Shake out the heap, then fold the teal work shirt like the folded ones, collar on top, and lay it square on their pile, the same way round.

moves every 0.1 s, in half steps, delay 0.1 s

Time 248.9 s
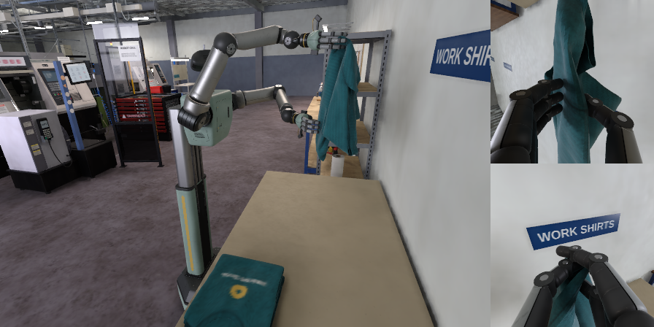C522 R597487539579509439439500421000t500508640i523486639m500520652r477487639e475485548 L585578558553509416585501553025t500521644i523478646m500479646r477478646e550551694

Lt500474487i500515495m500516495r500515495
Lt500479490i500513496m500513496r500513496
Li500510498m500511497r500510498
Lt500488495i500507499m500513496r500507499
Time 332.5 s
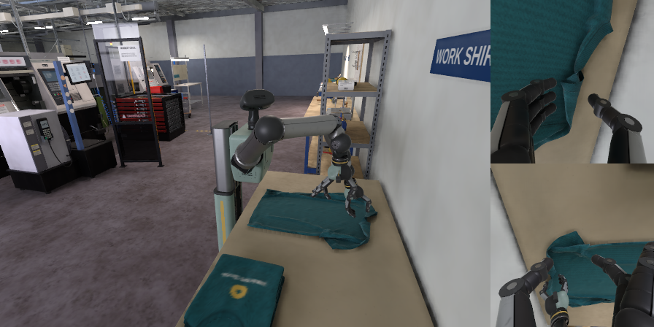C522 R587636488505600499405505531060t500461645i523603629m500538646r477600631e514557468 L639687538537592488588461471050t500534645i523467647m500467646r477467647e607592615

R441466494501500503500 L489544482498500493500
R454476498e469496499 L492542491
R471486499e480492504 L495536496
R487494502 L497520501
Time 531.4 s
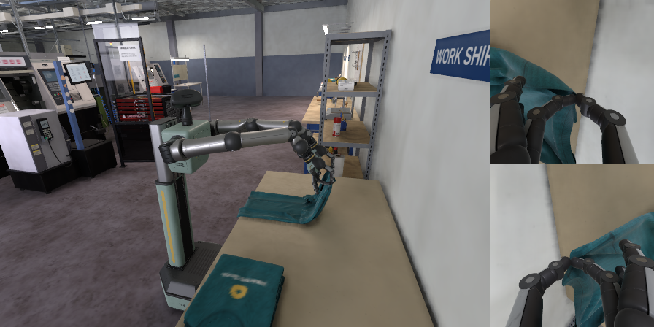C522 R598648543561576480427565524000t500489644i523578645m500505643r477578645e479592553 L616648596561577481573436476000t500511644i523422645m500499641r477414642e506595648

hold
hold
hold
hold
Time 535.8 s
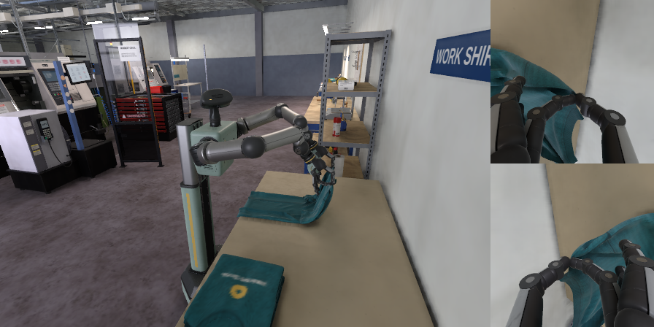C522 R598648543562576480428565524000t500488644i523578645m500502641r477578645e503584506 L616648596561576480573435476000t500511644i523422645m500499641r477414642e556579680

R467498511 L465498510 B517500500
R465498512 L465498512 B517500500
R465498512 L465498512 B517500500
R467498511 L467498511 B516500500
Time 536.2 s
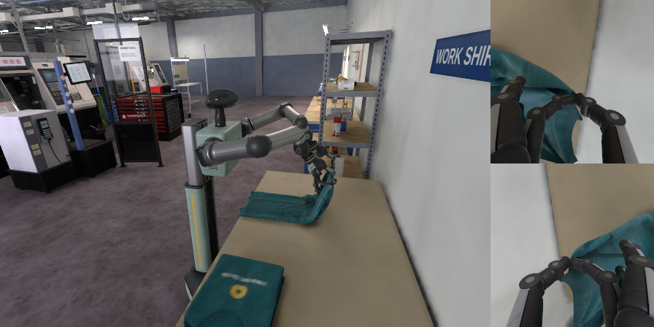C522 R599648543562576480428565524000t500488644i523578645m500502641r477578645e507582503 L616648596562576480573435476000t500511644i523422645m500499641r477414642e561578680

R467498511 L470498509 B516500500
R467498512 L467498511 B517500500
R469498511 L467498511 B516500500
R470500509 L469500511 B516500500
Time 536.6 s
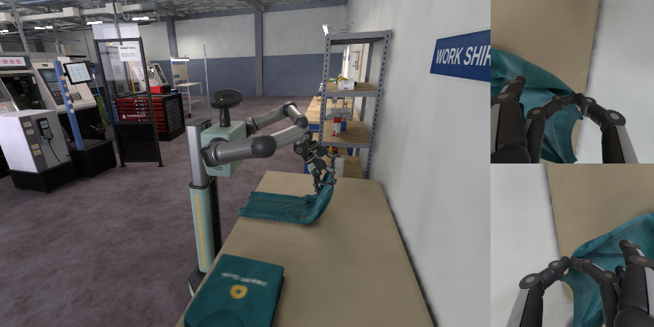C522 R599648543562576480428565524000t500488644i523578645m500502641r477578645e512581500 L617648595562576480573435477000t500511644i523422645m500499641r477414642e568577680

R468498509 L467498511e495490503 B516500500
R470498509 L470498509 B515500500
R470498509 L470498509 B515500500
R469498511 L470498509 B515500500
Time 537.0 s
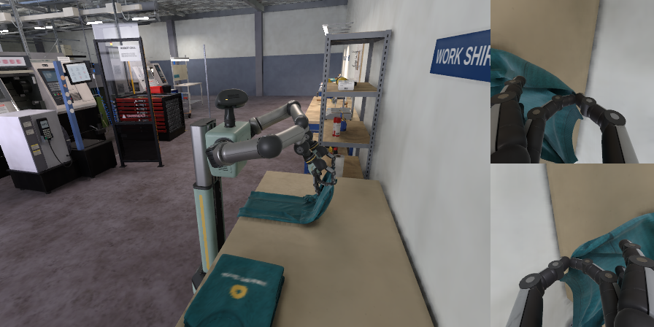C522 R599648543562576480428565524000t500488644i523578645m500502641r477578645e519580496 L617648595561576480573435476000t500511644i523422645m500499641r477414642e575575680

R474500510 L474498510 B514500500
R474500509 L474498510 B513500500
R472496510 L472498508 B513500500
R474496510 L472498508 B513500500
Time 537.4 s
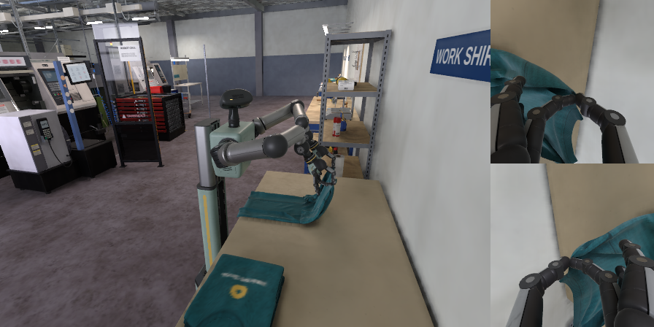C522 R599648543562576480428565524000t500488644i523578645m500502641r477578645e523580495 L617648595561576480573435477000t500511644i523422645m500499641r477414642e579574679

R477498507 L474498509 B513500500
R477500507e499488504 L477500507 B512500500
R477500507e496484505 L479500508 B511500500
R479498508e498488506 L479498508 B510500500
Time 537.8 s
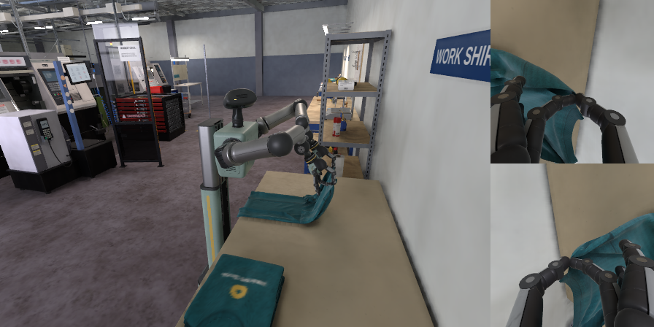C522 R599648543562576480428565524000t500488645i523578645m500502641r477578645e528577493 L617648595561576480573436476000t500511644i523422645m500499641r477414642e585573677

R479498508e499492504 L479496506 B510500500
R479498506e498490506 L479498506 B510500500
R482500505e497490503 L482500505 B509500500
R486498506e499492504 L484498505 B508500500
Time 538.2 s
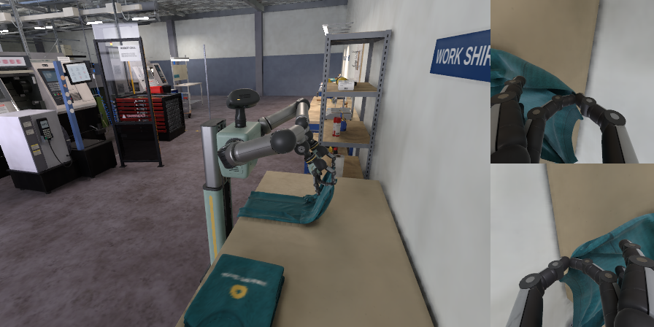C522 R599648543562576480428565524000t500488645i523578645m500502641r477578645e531575493 L617648595561576480573436476000t500511644i523422645m500499641r477414642e588572676

R484498505e500494506 L484496505 B507500500
R484498505e499494504 L486498506 B507500500
R486498504 L486500506 B506500500
R488498505 L488498505 B505500500
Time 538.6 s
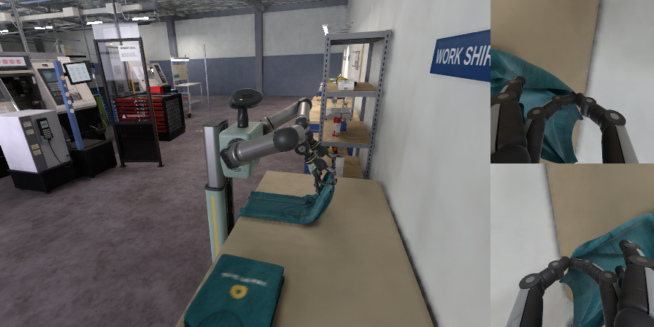C522 R599648543562576480428565524000t500488645i523578645m500502641r477578645e533573492 L617648595561576480573435476000t500511644i523422645m500499641r477414642e590571675

R491498503 L489498503 B505500500
R491498503 L491498503 B504500500
R492498504 L493500502 B503500500
R492498504 L493498502 B502500500
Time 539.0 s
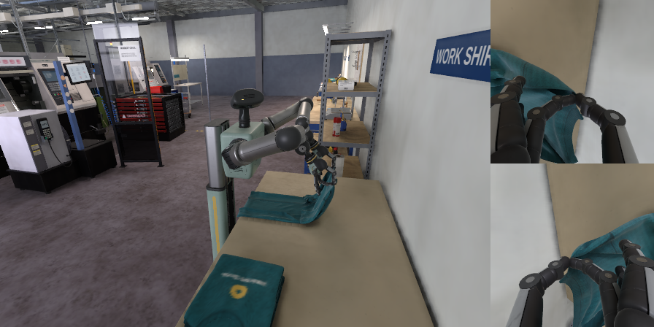C522 R600648543561576480427565524000t500488645i523578645m500502641r477578645e535572492 L617648595561576480573436476000t500511644i523422645m500499641r477414642e592571674

Re499494504 B502500500
R496498501 L495498503
hold
hold
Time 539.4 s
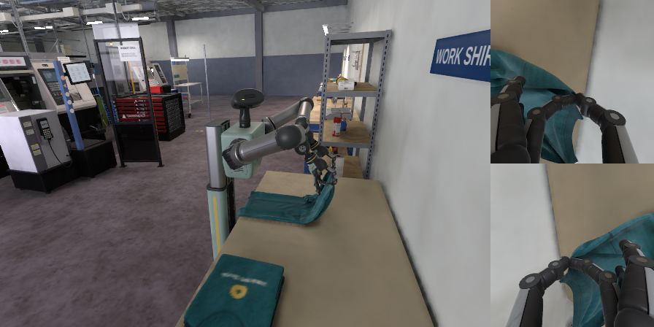C522 R599648543561576480427565524000t500488645i523578645m500502641r477578645e536571492 L617648595561576480573436476000t500511644i523422645m500499641r477414642e593570674

hold
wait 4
R505508497501500504500e501504498 L505508497501500504500
R514518494503500509500e499504496 L514518494503500509500e502504501
R524528491505500516500e499504497 L524528491505500516500e501502496
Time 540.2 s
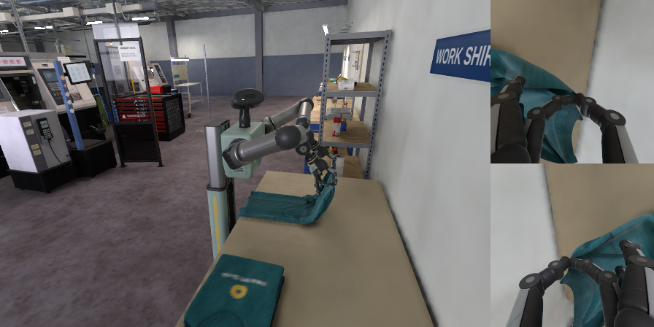C522 R601650542558579481425562525000t500488645i523578645m500502641r477578645e535571492 L619650595559579481575439476000t500511644i523422645m500499641r477414642e593571674

R531534489508500521500e504502501 L530532486506500521500e510522495
R533538489510500522500e509504505 L530538486507502523500e518536491
R531538489508500521500e515512505 L529540488507502523500
R531540489508500521500e523524507 L529542488507500523500
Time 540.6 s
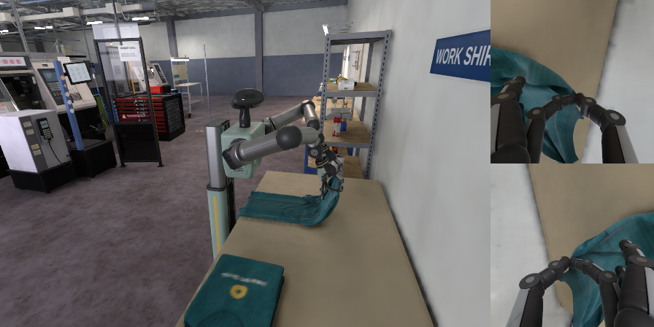C522 R607658540546587485417549528000t500488645i523578645m500502641r477578645e536571493 L625658592546587485583452473000t500511644i523422645m500499641r477414642e595575673

R529542488508500521500e526528510 L529542488507500523500
R529542488507500523500 L529542488508500521500
R528542490507500523500 L526542490508502521500
R526544491508500521500 L526542491505502523500
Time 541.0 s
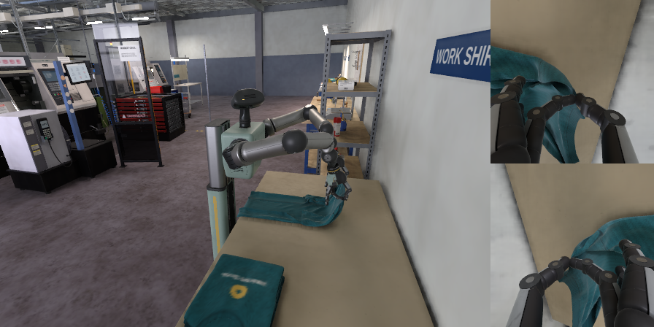C522 R614668537530595490410531530000t500488645i523578645m500502641r477578645e542576495 L631668590530595491590469470000t500511644i523422645m500499641r477414642e598581667

R526544491509500519500 L526544491506500521500
R526544491509500519500 L524544491507500519500
R524546491507500519500 L522546490507500519500
R524546491507500519500 L524548491508500521500
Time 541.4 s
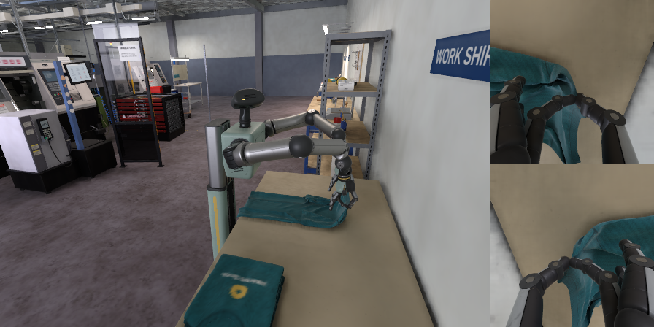C522 R620678535514599496406515531000t500488645i523578645m500502642r477578645e549583500 L637678588514599495594485469000t500511644i523422645m500499641r477414642e600587658

R523546493507500519500 L523548493508500521500
R521548492507500519500 L523548493507500519500
R521546492507500519500 L521548494507500517500
R516542495505500516500t500529482 L516542495505500516500
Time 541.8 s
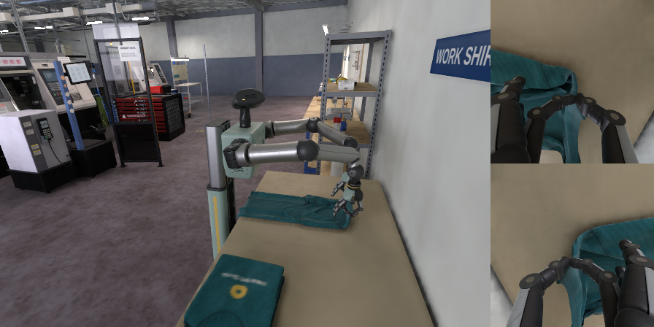C522 R626691533496600501405496532000t500489644i523578645m500502642r477578645e560594514 L643691586496600502595504468000t500511644i523422645m500498641r477414642e599598638

R512536495504500514500 L513540500506498514500
R510534495504500514500 L509534497505498512500e455564391
R508530496503500511500e528556589 L508524488500500506500e463546423
R508520501502500507500e521548578 L504514495501502504500e480520462
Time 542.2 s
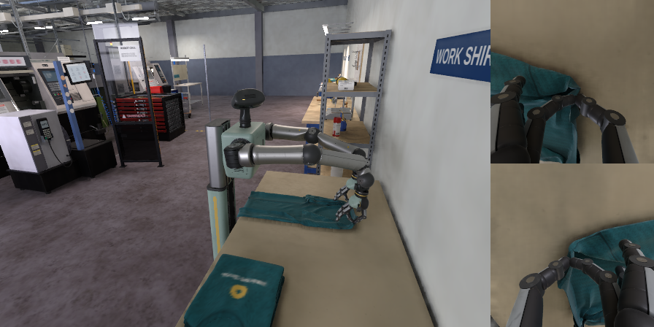C522 R628698532486599504406486531000t500489644i523578645m500502642r477578645e565601525 L646698584487599504594514469000t500511644i523422645m500498641r477414642e593607623

R503506503501500503500m500467476e511530550 L498508508503500505500e494508486
R497498503e503514522 Le497506495
Re499510508
L493500502
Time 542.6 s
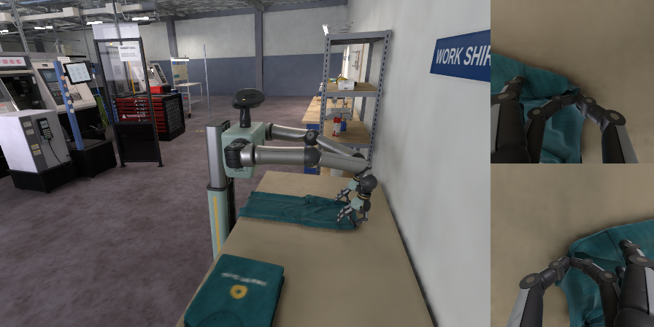C522 R630700532484599505406483531000t500489644i523578645m500502642r477578645e567607534 L646699584484599505594517469000t500511644i523422645m500498641r477414642e591609618

hold
hold
hold
R493496502
hold
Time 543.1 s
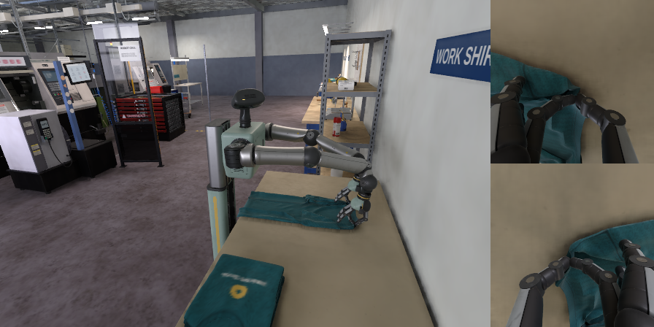C522 R630700532484599505406483531000t500489644i523578645m500502642r477578645e567607534 L646700584484599505594517469000t500511644i523422645m500498641r477414642e591609618

R494496500
hold
hold
hold
R496498501t500525485i500503499m500472481r500503499 Lt500476486i500497499m500526483r500498498
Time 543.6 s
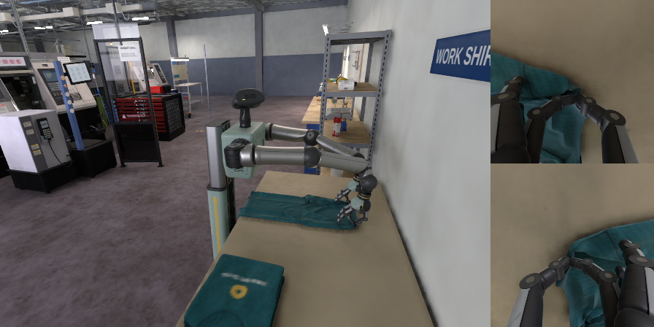C522 R630699532484599505406483531000t500489644i523578645m500502642r477578645e567607534 L646700584484599505594517469000t500511644i523422645m500498641r477414642e591609618

R497496501t500507494i500513493m500493495r500511494 Lt500493495i500487493m500505496r500492495
Rt500488500i500520488m500518503r500518489 Lt500512500i500486492m500481504r500489492
Rt500482501i500518488m500525505r500516490 Lt500518501i500481487m500474505r500489492
Rt500479502i500512491m500528505r500513491 Lt500520501i500485489m500471506r500491493
